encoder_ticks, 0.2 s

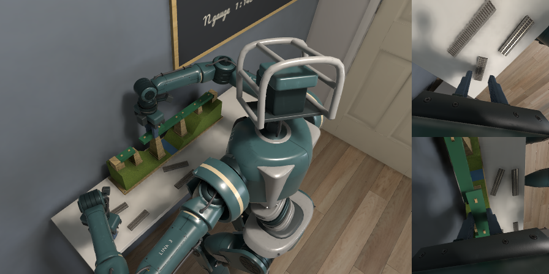R joints 99 -8 -89 68 98 -94 -16, 443 117 185, -1 0 -100, -100 -2 1, 27. L joints 107 101 -116 120 -97 83 -44, 301 452 58, 0 0 -100, -90 -43 0, 37. Torso joints 329. Base. Camera -199 566 1034, 42 -51 -75, -74 -67 3
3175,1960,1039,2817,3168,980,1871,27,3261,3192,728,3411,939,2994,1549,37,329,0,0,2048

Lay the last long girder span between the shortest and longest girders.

3165,1888,1035,2692,3152,984,1825,0,3261,3192,729,3411,939,2994,1549,37,328,0,0,2048
